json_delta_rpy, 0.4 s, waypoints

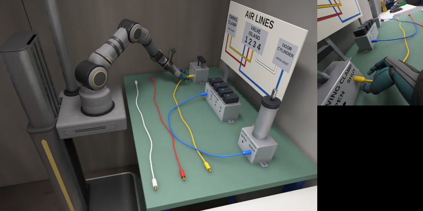R 565 254 45, 86 16 -49, 0 -95 -32, 17, tips 13 19 105, 13 60 106, 5 36 62. Base. Camera 154 -848 655, 17 80 -58, 98 -21 0

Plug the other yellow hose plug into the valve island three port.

{"arm": {"position": {"x": -35.1, "y": -58.9, "z": 40.3}, "rotation": {"roll": -6.8, "pitch": 5.8, "yaw": 5.2}, "thumb": {"thumb_x": -0.1, "thumb_y": 0.2, "thumb_z": 0.0}, "index": {"index_x": -0.2, "index_y": 0.1, "index_z": 0.0}, "middle": {"middle_x": 0.0, "middle_y": 0.0, "middle_z": 0.1}}, "base": {"forward": -0.1, "left": 0.0, "turn_left": 0.0}}
